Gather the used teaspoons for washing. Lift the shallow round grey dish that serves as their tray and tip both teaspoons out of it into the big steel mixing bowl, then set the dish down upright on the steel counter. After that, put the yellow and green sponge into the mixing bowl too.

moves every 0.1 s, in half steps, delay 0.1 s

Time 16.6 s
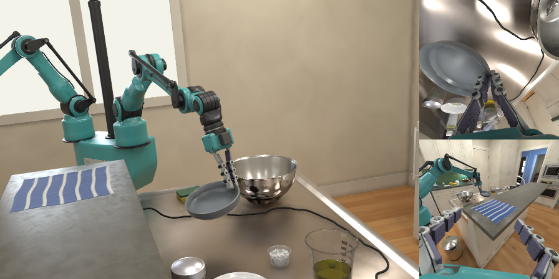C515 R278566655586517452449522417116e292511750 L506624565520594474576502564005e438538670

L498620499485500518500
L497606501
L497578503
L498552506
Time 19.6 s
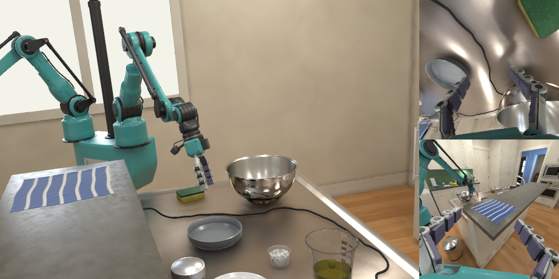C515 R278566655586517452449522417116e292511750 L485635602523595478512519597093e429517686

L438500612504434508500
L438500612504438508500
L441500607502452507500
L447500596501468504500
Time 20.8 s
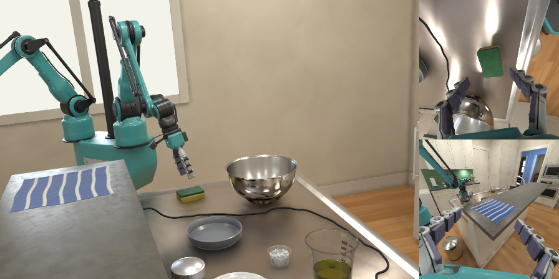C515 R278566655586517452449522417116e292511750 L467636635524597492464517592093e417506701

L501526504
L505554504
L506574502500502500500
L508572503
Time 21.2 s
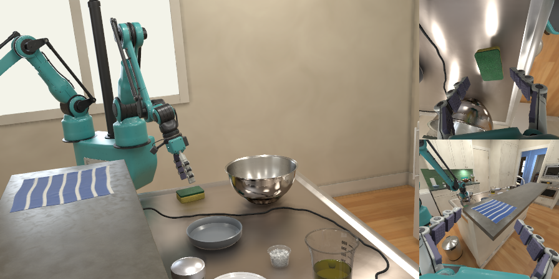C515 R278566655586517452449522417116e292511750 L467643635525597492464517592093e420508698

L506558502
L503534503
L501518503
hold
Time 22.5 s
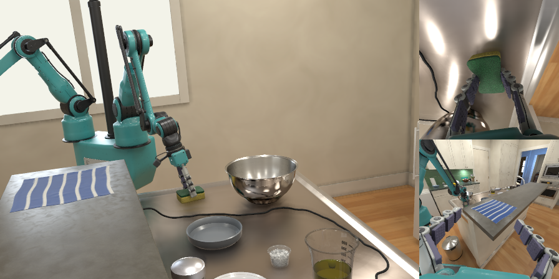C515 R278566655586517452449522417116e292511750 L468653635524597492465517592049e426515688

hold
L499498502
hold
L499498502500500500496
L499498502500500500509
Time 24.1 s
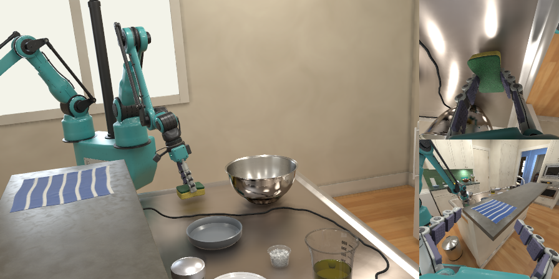C515 R278566655586517452449522417116e292511750 L469646634524597492464516592048e424512691

L544382495
L563388489499504502500
L578400486499508502500
L595416481501510503500
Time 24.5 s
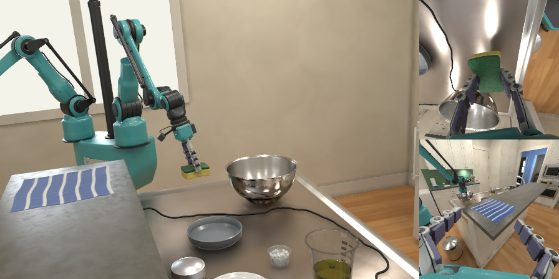C515 R278566655586517452449522417116e292511750 L477627633523597492465516593048e418505704

L608432479501512503500
L619452476501512503500
L626468476499512502500
L628484477499512502500
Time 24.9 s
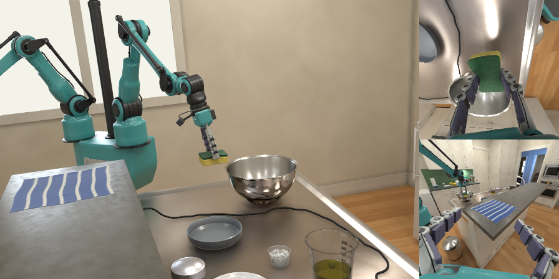C515 R278566655586517452449522417116e292511750 L496616629520598492472514595048e422505705

L628492477499512502500
L626502476501510503500
L623510478501510503500
L610526480
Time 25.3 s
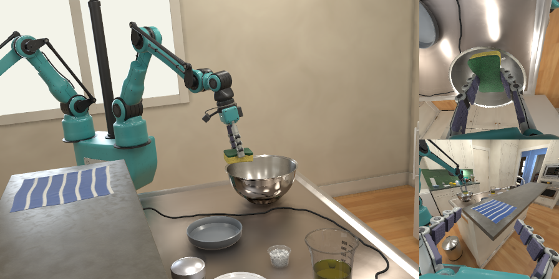C515 R278566655586517452449522417116e292511750 L518615624517598491478512597048e435513698

L594538483500506500500
L566540490
L540530494
L517516499499500497500
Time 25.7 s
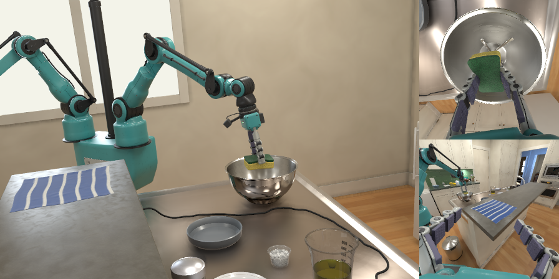C515 R278566655586517452449522417116e292511750 L534622621515598492481511598048e448524692

hold
hold
hold
hold
L501506503
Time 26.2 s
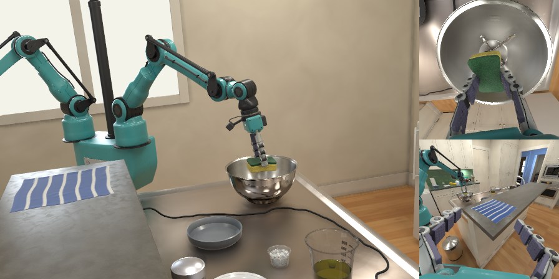C515 R278566655586517452449522417116e292511750 L535624620516598491481512597048e449526691

L499520502
L499546502
L499570504
L501586504
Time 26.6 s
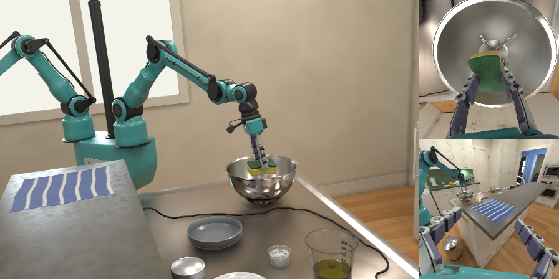C515 R278566655586517452449522417116e292511750 L535627620516598491481512597048e450527690

L501586504
L499568502
L499548502
L497526501
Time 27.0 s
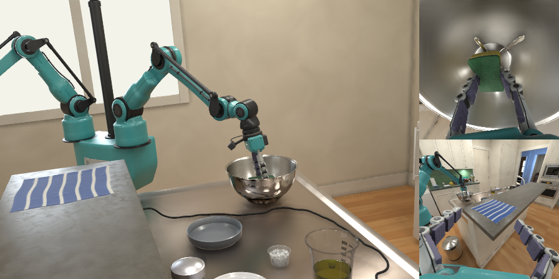C515 R278566655586517452449522417116e292511750 L536643620516598491481512597048e454534687

L499512504
L499504504
hold
hold
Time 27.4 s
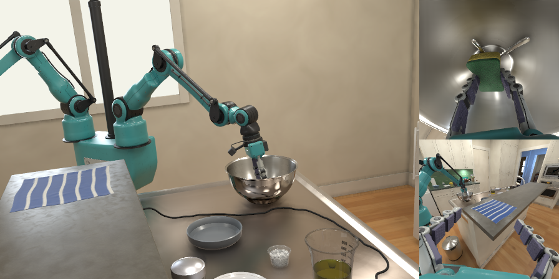C515 R278566655586517452449522417116e292511750 L536647620516598491481512597048e455536686

hold
L499496502500500500529
hold
hold
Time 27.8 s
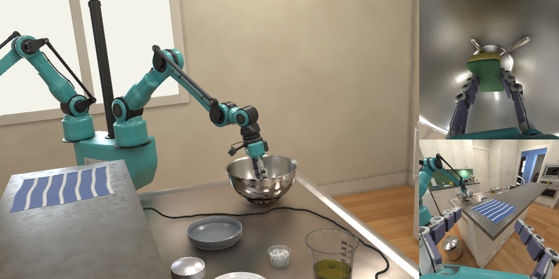C515 R278566655586517452449522417116e292511750 L536647620516598491481512597048e455536686

hold
hold
hold
L499494504
L499482504
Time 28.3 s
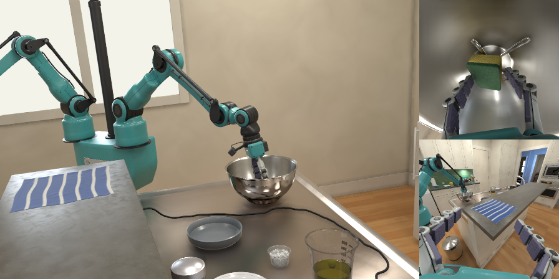C515 R278566655586517452449522417116e292511750 L536647620516598491481512597077e455536686

L499466504
L499438504
L499412504498500499500
L494390504497500495500
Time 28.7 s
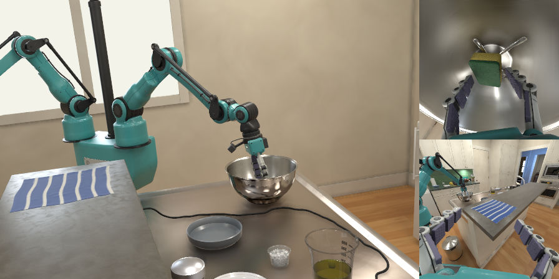C515 R278566655586517452449522417116e292511750 L535642620516598491481512597077e454534687

L491380508494500492526
L484376511494500487500
L480376515492500487539
L475386517492500487500
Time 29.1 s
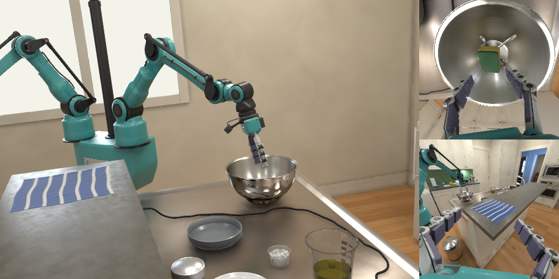C515 R278566655586517452449522417116e292511750 L534623621520597489482515597077e447523693

L475400517492500487500
L481426513
L486450510
L494472506499500497500
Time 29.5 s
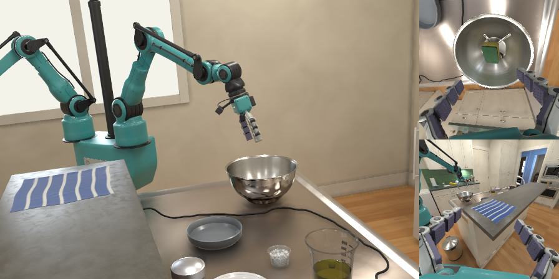C515 R278566655586517452449522417116e292511750 L530605624527595485483520596116e437513700

hold
hold
hold
hold
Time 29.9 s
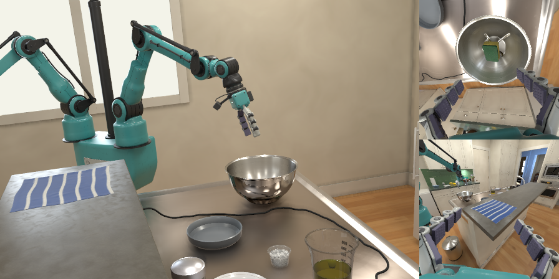C515 R278566655586517452449522417116e292511750 L529602624528595484483521596116e435512702

hold
hold
hold
hold
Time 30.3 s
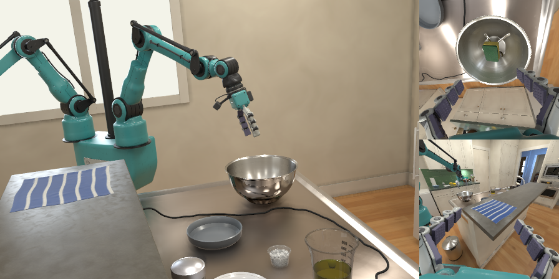C515 R278566655586517452449522417116e292511750 L529602624528595484483521596116e435512702

hold
hold
hold
hold
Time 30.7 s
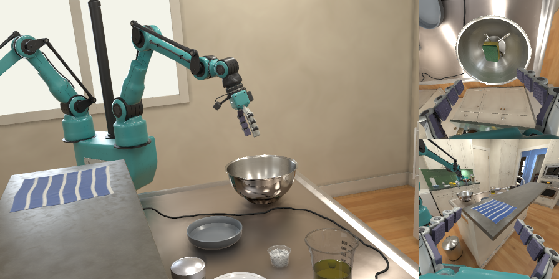C515 R278566655586517452449522417116e292511750 L529602624528595484483521596116e435512702

done
